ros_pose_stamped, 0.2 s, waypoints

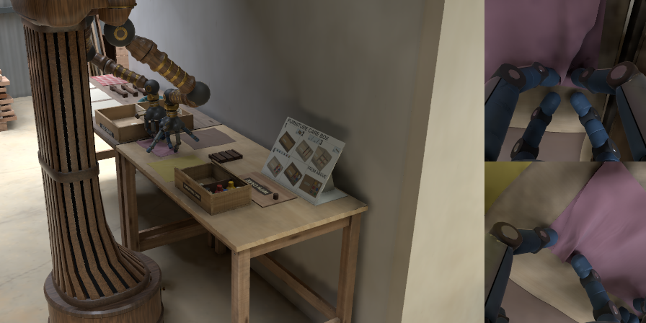R 470 93 872, 0 0 -100, 0 100 0, 31, tips 0 -26 179, 140 0 162, 0 25 179, -145 0 158. L 475 278 873, 5 -10 -99, -71 70 -10, 27, tips 0 23 179, 23 0 179, 0 -23 179, -23 0 179. Base. Camera -839 -2602 2045, 50 77 -39, 84 -54 1
right_pose: {position: {x: 0.4701, y: 0.0934, z: 0.8721}, orientation: {x: -0.001, y: 1.000, z: 0.001, w: 0.000}}
right_gripper: {position: 0.0314}
right_thumb: {thumb_x: 0.0000, thumb_y: -0.0261, thumb_z: 0.1794}
right_index: {index_x: 0.1404, index_y: 0.0000, index_z: 0.1625}
right_middle: {middle_x: 0.0000, middle_y: 0.0249, middle_z: 0.1790}
right_ring: {ring_x: -0.1454, ring_y: -0.0003, ring_z: 0.1582}
left_pose: {position: {x: 0.4750, y: 0.2782, z: 0.8729}, orientation: {x: -0.387, y: 0.921, z: -0.054, w: 0.004}}
left_gripper: {position: 0.0265}
left_thumb: {thumb_x: 0.0000, thumb_y: 0.0235, thumb_z: 0.1788}
left_index: {index_x: 0.0231, index_y: -0.0002, index_z: 0.1789}
left_middle: {middle_x: -0.0002, middle_y: -0.0226, middle_z: 0.1791}
left_ring: {ring_x: -0.0231, ring_y: -0.0001, ring_z: 0.1789}
base: {forward: 0.0000, left: 0.0000, turn_left: 0.000}

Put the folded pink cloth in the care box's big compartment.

right_pose: {position: {x: 0.4698, y: 0.0903, z: 0.8722}, orientation: {x: -0.001, y: 1.000, z: 0.001, w: 0.000}}
right_gripper: {position: 0.0323}
right_thumb: {thumb_x: 0.0000, thumb_y: -0.0262, thumb_z: 0.1797}
right_index: {index_x: 0.1441, index_y: 0.0000, index_z: 0.1588}
right_middle: {middle_x: 0.0001, middle_y: 0.0260, middle_z: 0.1789}
right_ring: {ring_x: -0.1456, ring_y: -0.0003, ring_z: 0.1581}
left_pose: {position: {x: 0.4750, y: 0.2796, z: 0.8730}, orientation: {x: -0.386, y: 0.921, z: -0.047, w: 0.003}}
left_gripper: {position: 0.0284}
left_thumb: {thumb_x: 0.0000, thumb_y: 0.0241, thumb_z: 0.1786}
left_index: {index_x: 0.0234, index_y: -0.0002, index_z: 0.1790}
left_middle: {middle_x: -0.0003, middle_y: -0.0239, middle_z: 0.1791}
left_ring: {ring_x: -0.0240, ring_y: -0.0002, ring_z: 0.1794}
base: {forward: 0.0001, left: 0.0000, turn_left: 0.000}
